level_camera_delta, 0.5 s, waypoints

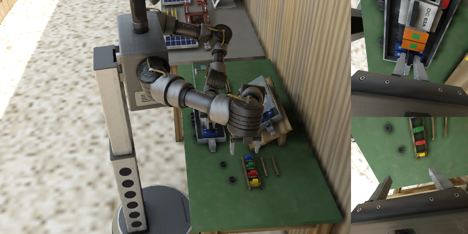R 225 1102 1072, 0 100 0, 100 0 4, 89. L 111 1252 1400, 0 100 0, 100 0 4, 20. Base. Camera 1329, -3 65 76, 100 5 0

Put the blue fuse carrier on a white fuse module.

R500500500 L500444551 B500500500
